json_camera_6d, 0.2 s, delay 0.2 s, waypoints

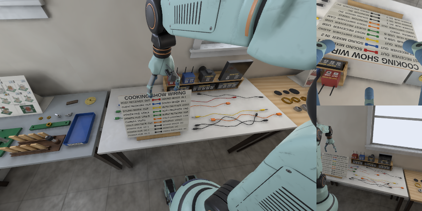R 11 -86 474, -1 58 82, -99 -14 8, 118, tips 0 -68 146, 58 33 147, -58 33 147. Base. Head -8 51. Camera 696, 0 -63 -78
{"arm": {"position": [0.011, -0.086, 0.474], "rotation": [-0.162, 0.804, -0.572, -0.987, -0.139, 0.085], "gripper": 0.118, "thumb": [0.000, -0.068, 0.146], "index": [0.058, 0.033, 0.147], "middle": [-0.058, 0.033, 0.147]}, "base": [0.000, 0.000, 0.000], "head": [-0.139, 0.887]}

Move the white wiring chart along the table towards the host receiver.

{"arm": {"position": [0.008, -0.088, 0.488], "rotation": [-0.432, 0.761, -0.484, -0.902, -0.378, 0.210], "gripper": 0.088, "thumb": [0.000, -0.057, 0.147], "index": [0.041, 0.024, 0.147], "middle": [-0.041, 0.024, 0.147]}, "base": [0.000, 0.000, 0.000], "head": [-0.139, 0.887]}
